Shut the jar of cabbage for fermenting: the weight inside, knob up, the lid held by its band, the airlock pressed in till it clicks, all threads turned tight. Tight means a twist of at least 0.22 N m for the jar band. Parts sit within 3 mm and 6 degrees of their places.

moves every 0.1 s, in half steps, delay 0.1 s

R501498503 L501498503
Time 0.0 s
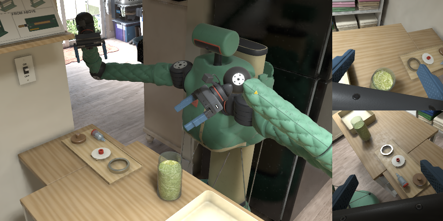C529 R423629599525560424404505472110e405690723 L515636481419556483478498597110e660671453

hold
B499501500
B497501500
B496502500
B495502500
B494503500
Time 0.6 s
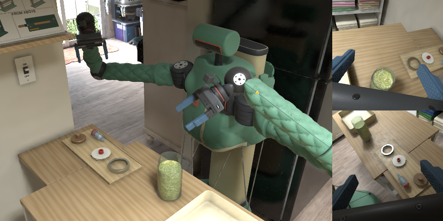C529 R424629599525560424404505472110e406690723 L516636481419556483478498597110e661671453

B493503500
B492503500
B492504500
B491504500
B490504500
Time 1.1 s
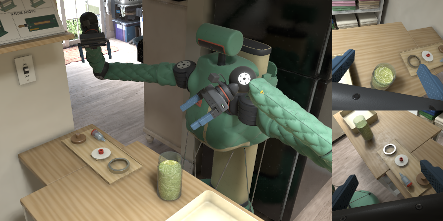C529 R428629600525560424404505472110e410690724 L520636482419556483478498597110e665671454

B490504500
B490505500
B490505500
B490505500
B491504500
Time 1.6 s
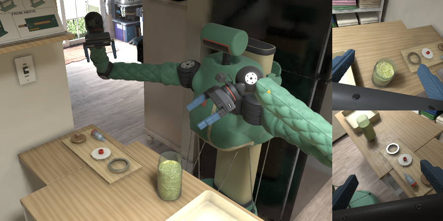C529 R434629601525560424404505472110e416690725 L526636483419556483478498597110e670671455

L501496503 B491504500
B491504500
B492503500
B494503500
B495503500
